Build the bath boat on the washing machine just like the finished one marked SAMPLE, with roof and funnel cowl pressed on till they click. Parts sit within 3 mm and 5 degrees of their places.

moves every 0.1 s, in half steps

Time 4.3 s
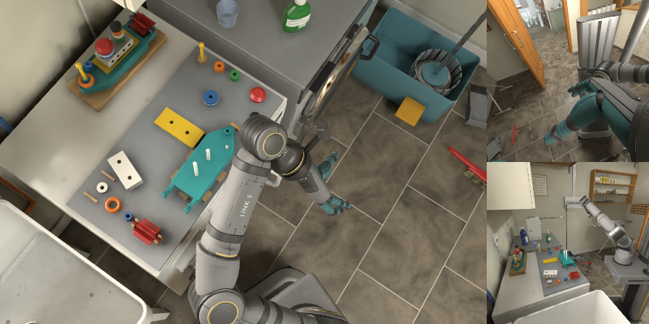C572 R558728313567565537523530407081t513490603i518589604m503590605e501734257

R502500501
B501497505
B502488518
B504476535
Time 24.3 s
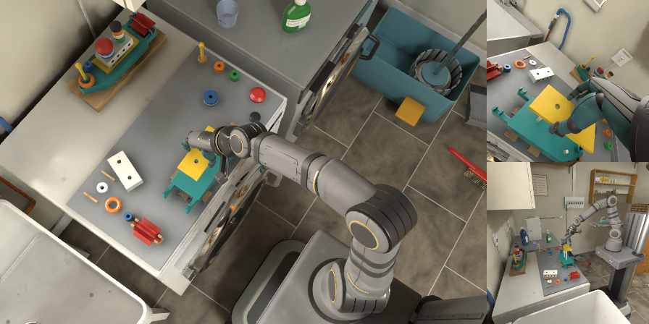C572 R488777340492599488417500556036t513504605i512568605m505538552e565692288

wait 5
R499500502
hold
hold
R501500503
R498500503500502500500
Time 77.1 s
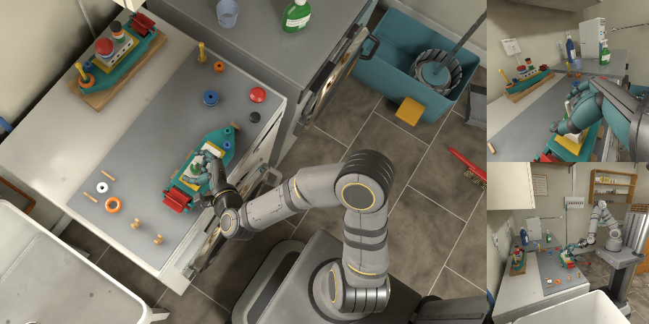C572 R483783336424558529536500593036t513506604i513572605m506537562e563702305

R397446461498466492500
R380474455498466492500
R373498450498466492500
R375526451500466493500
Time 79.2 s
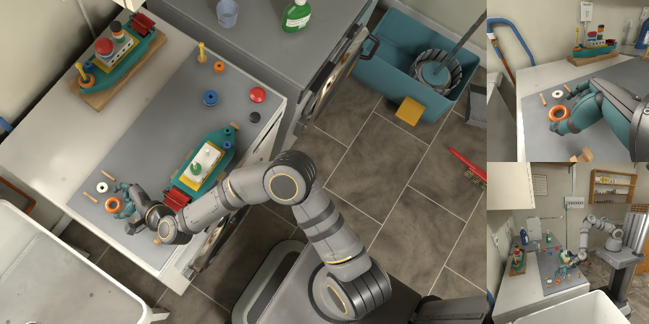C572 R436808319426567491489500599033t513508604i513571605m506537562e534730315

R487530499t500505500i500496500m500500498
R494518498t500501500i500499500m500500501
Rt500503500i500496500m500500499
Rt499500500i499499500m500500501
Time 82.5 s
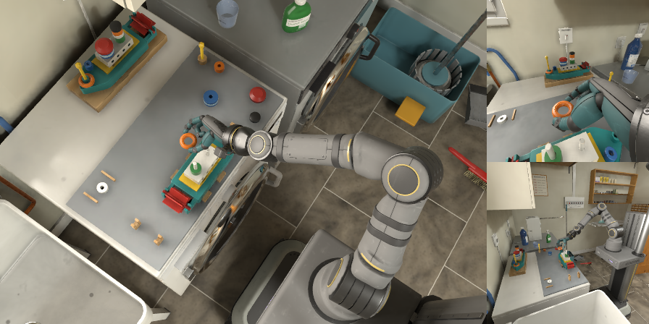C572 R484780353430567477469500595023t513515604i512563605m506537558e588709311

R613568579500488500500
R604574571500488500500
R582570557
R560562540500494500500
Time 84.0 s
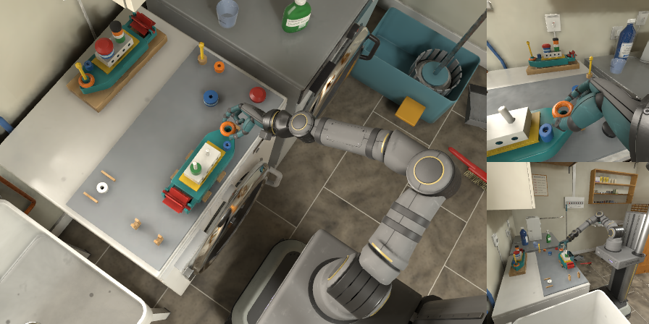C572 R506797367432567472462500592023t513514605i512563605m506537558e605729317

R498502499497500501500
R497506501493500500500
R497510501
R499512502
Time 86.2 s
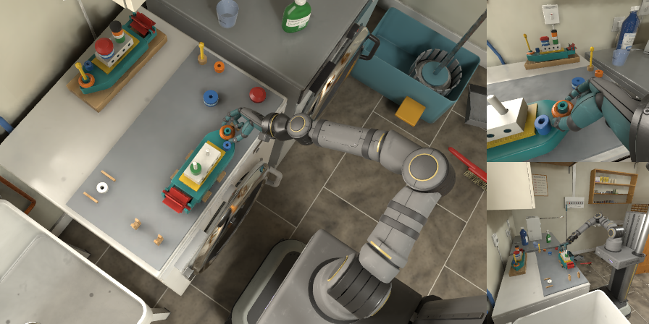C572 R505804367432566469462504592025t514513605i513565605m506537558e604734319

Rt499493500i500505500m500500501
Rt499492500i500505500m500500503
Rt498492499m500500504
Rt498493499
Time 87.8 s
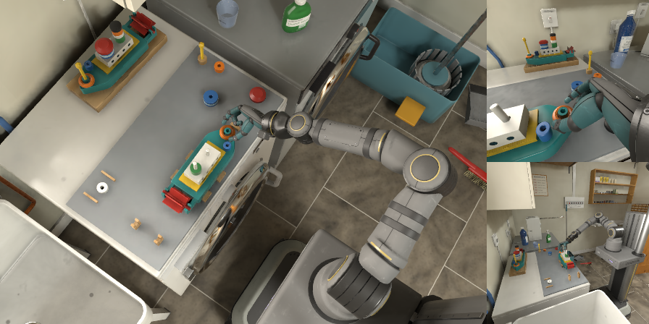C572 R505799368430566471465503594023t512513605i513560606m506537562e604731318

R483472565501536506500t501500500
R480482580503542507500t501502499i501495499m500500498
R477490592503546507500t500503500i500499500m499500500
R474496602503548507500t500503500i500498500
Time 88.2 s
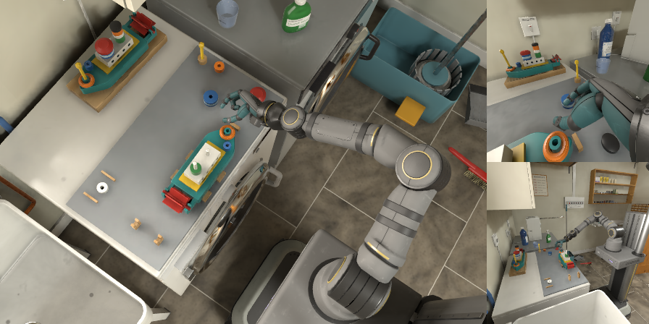C572 R502796380424564487484502599017t513517604i513556605m505537561e599729320

R472498608502550508500t500504499i500497499m500500499
R470500611504550509500t500501500i500501500m500500501
R471500614505550508500t500502500
R468502615505550508500m500500501
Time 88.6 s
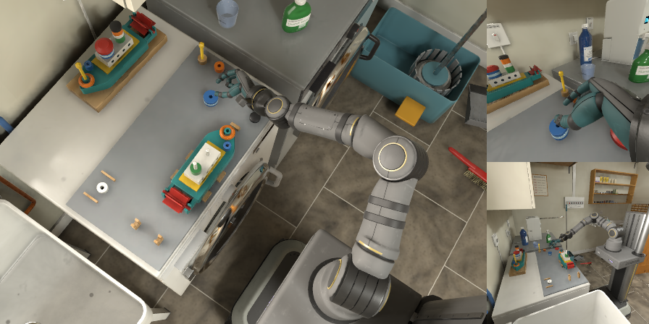C572 R498795397420560508510501600014t513520604i513556605m505536562e588731325

R469502613503550507500e403530526
R470504607503548507500
R476502591501540506500
R481502568502532504500
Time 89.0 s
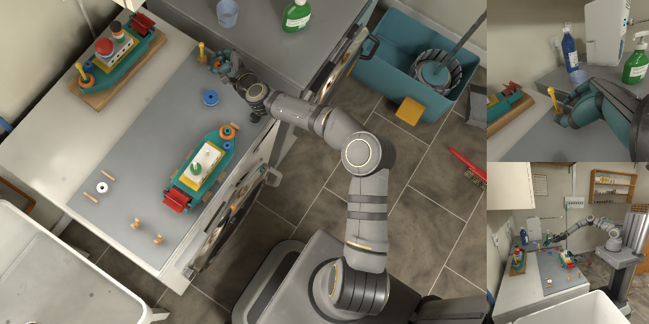C572 R494796415423557528534500594014t513521604i513557605m505536562e573735329

R487504544
R493506526502512501500
hold
hold
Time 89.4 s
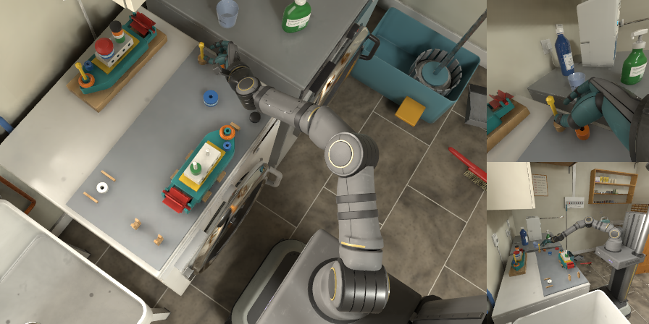C572 R492796421425556535542500591014t513521604i513557605m505536562e567738330

hold
hold
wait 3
R484502506500502500500t500505500i500496500
R470506514t500504499i500496499m500500499
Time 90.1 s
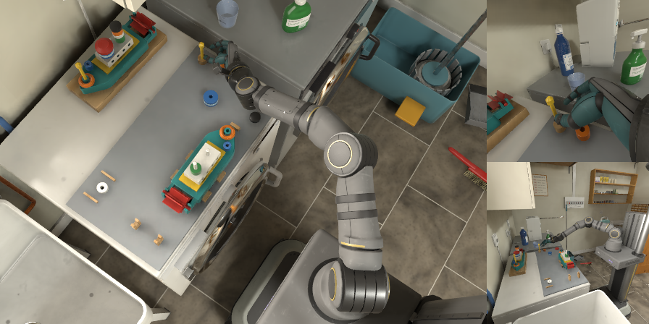C572 R492797421425556535543500590013t513522604i513557605m505536562e567739330

R464516515t500502500i500498500m500501500
R471524512t500504500i500496500m500500501
R484520506t500503500m500500501
Rt499504500i500495500
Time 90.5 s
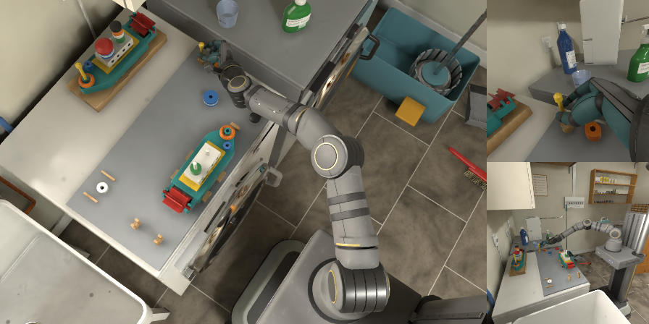C572 R487800423425556536543500590006t513526604i513552605m505537563e561743330

R497504501t499504500i500495500
Ri501495500
Rt500504500i501495500
Rt500504500i500494500
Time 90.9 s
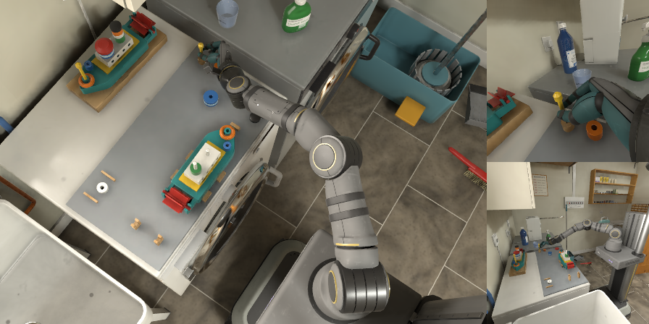C572 R487800423425556536543500590000t512529604i514548606m505537563e561744330

Rt500503499i500496498m500500499
Rt501506498i501493497m500500497
hold
Rt501509498i501493498m500500497
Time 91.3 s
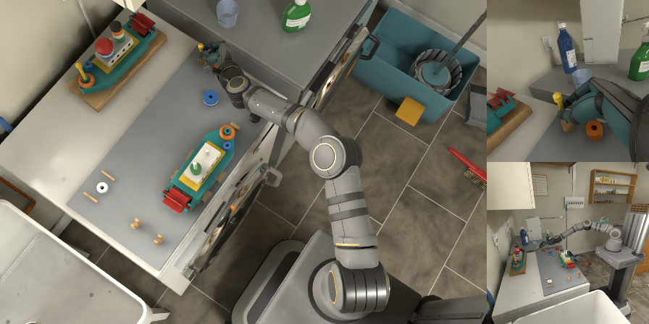C572 R487800423425556536543500590000t513530604i514546605m505537560e561744330

Rm500500497
hold
R500496500
R499478497i502491497m500500497
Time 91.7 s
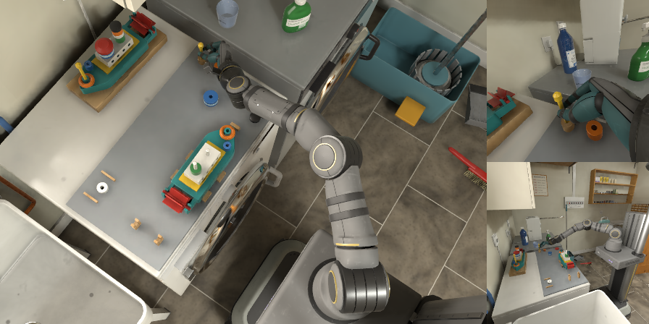C572 R487800423425556536543500590000t513531605i513547606m505537558e561744330

R502454489501502498500
R512434463501506498500
R523424430501512498500
R532426397500516500500
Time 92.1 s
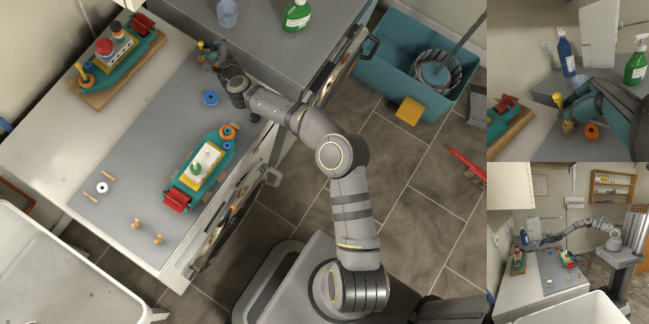C572 R488792419426556538546500589000t513531605i514546606m505537555e564735329

R539432375500518500500e557392458
R543448361500518500500
R545464354498518499500
R547482350498518499500
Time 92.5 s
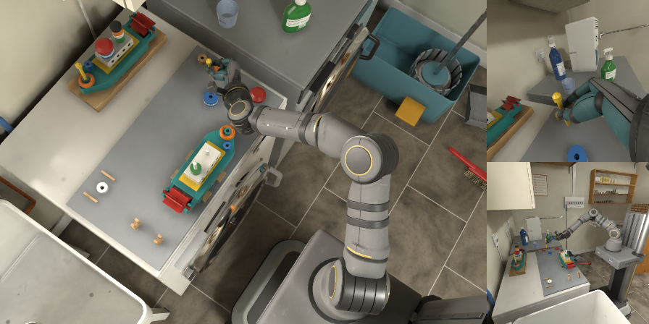C572 R494783403429555544553500585000t512531605i514546606m505537555e572719322

R547494350498518499500
R546500352499520497500e512440448
R545504361501520498500e504452456
R538510384501516498500
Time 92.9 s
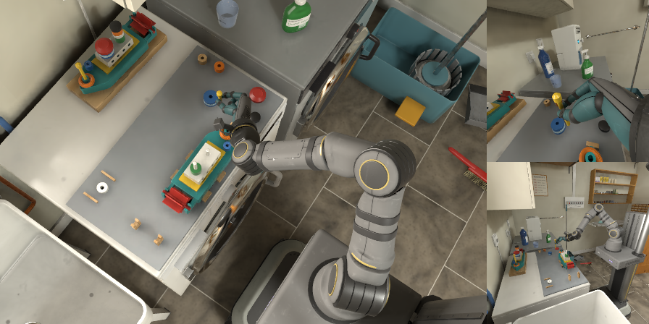C572 R501782380434556551561500579000t512531605i514546606m505537555e574708313

R528514414500512500500
R516518449
R507518474
hold
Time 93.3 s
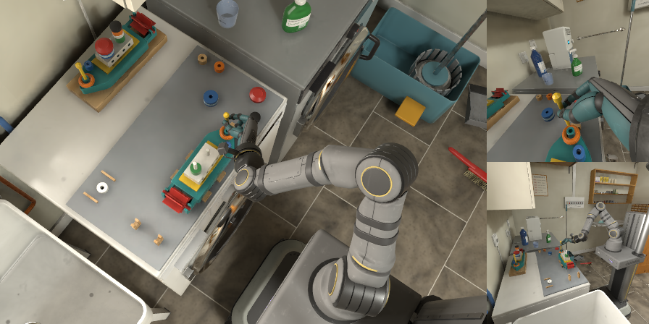C572 R505784366438556555566500575000t512531605i514546606m505537555e574706311

R499508497
Rt502508497i500492497m500501499
hold
hold
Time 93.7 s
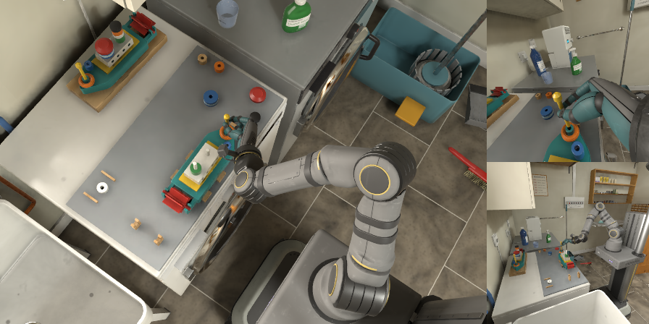C572 R505785366438556555566500575000t513530605i513546606m505538554e573707312

R502502501496500502500
R503502502491500506500
R504502500489500510500
R504502500488500511500
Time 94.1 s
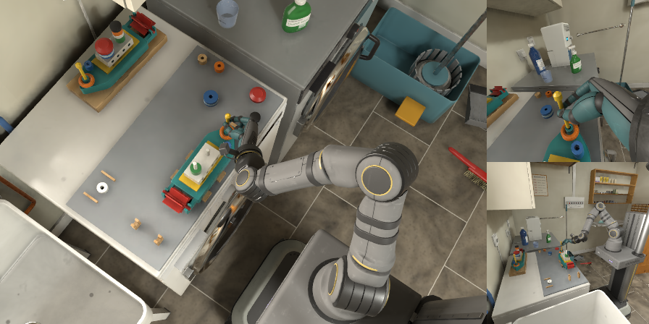C572 R506786366437556553566504575000t513530604i514546606m505538554e574706311

R502504501
R502506501
R499508502
R500508500
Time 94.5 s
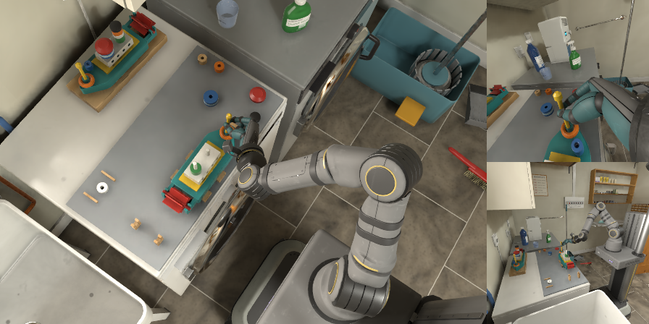C572 R506786366435555551566509575000t513530604i514546606m505538554e576706311

R500508500
R500506500
hold
hold
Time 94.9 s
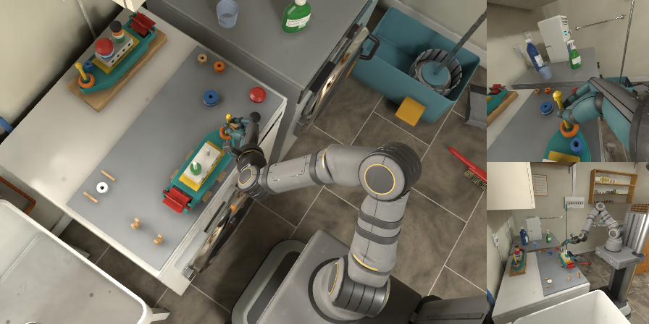C572 R506787366435555551566508575000t513530604i514546606m505538554e575707312

hold
hold
hold
R499498502
R499494502
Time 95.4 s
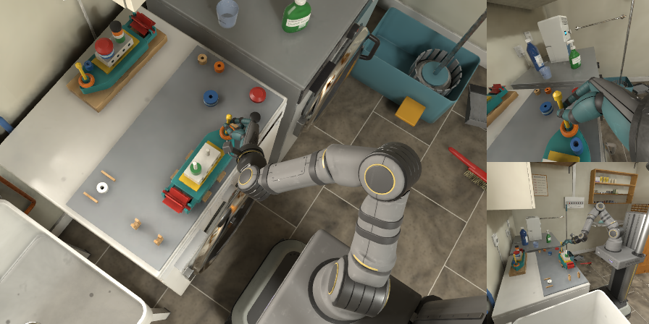C572 R506787366435555551566509575000t514530604i514546606m505538554e575707312

R501494506t499508498
R502496511
R504498512
hold
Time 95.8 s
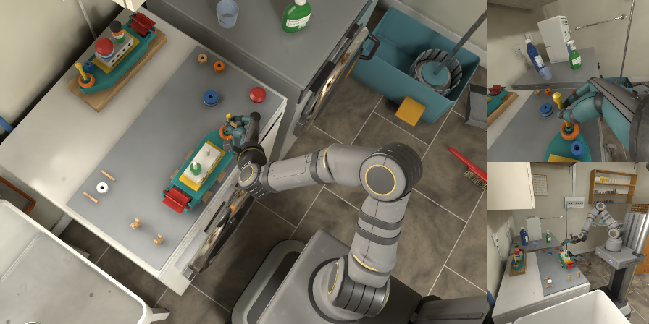C572 R506787367435555551566509575000t512530605i514546606m505538554e576707311

R502502504
R502504501
R500506500
R500508500
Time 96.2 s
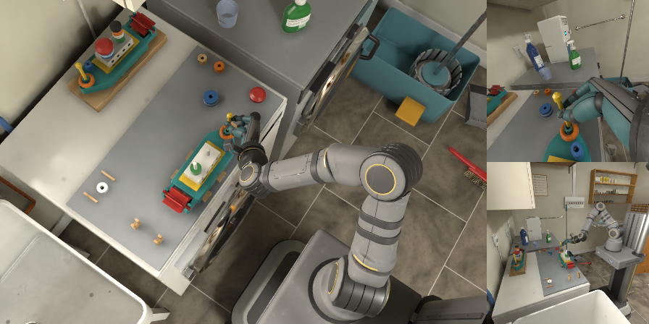C572 R507787367435555551566508575000t512530605i514546606m505538554e576707312

hold
hold
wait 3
R497500501
R497496501
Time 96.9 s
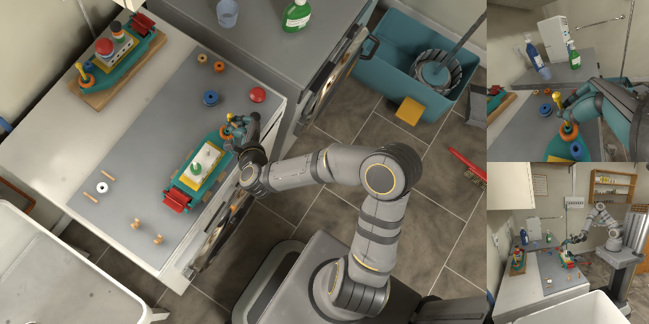C572 R507788367435555552566508575000t513530605i514546606m505538554e576707312

R495494497
R493494496
Re502502501
R497498498
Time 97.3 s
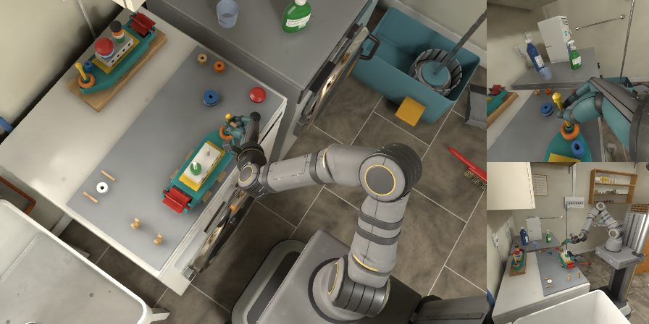C572 R506787366435555551566509575000t512530605i514546606m505538554e576707311

R498502499
R498504499t502508497i501493498
R498506499
R500506500
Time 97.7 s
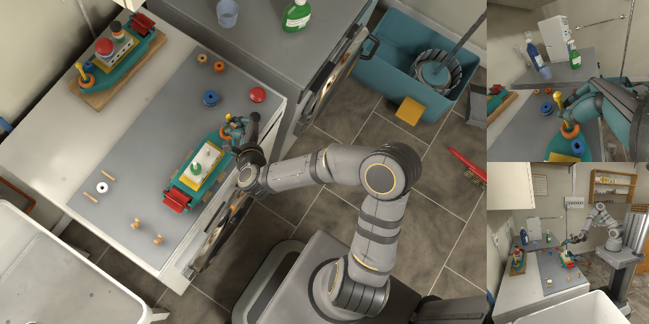C572 R506787366435555551566508575000t513531604i513547606m505538554e576707312

hold
R500504500
hold
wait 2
R499498502
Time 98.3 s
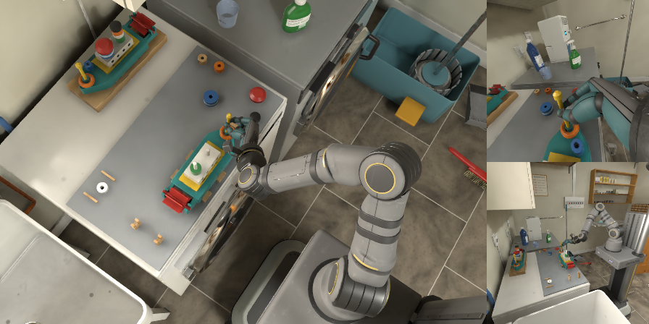C572 R506788366435555552566508575000t513531604i513547606m505538554e576708312

R499496502
R501496503
R502496504
R504498505
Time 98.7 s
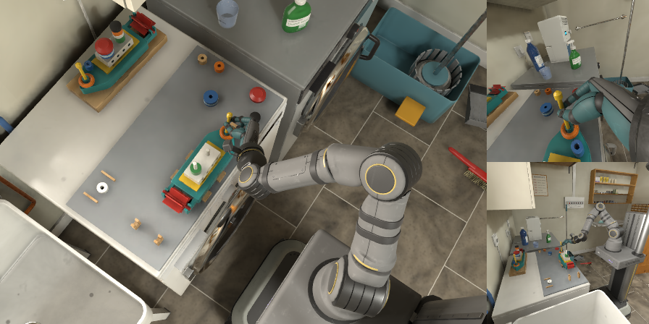C572 R506787366435555551566509575000t513531604i513547606m505538554e576707312

R502500504
R501502503
R499504502
R499506502
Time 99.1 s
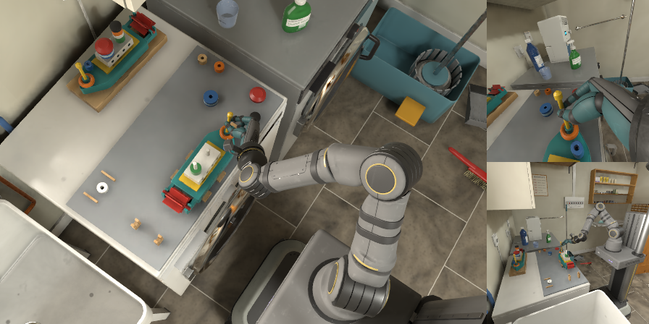C572 R506787367435555551566509575000t513531604i513547606m505538554e576707312

R500506500
R500506500
Rt499507498i501491497
hold
hold
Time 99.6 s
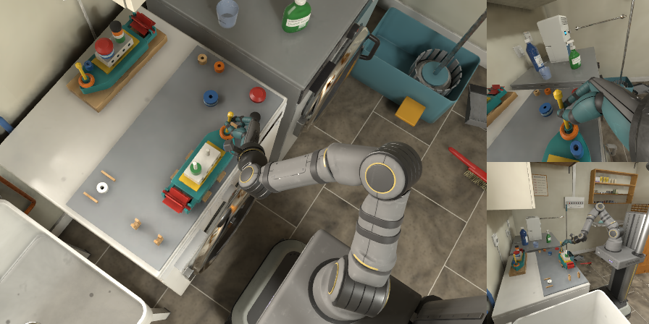C572 R507788367435555552566508575000t514531604i513546606m505538554e576708312

hold
R497496501
R497490501
hold
R500492500
